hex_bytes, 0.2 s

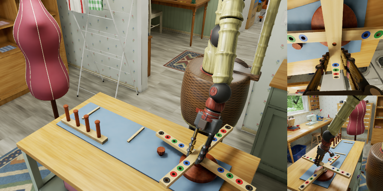R 209 760 739, -30 90 -30, 71 0 -71, 35. Camera 875, 0 54 84, 100 0 0

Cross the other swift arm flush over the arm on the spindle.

80E8008187F9804803D9E
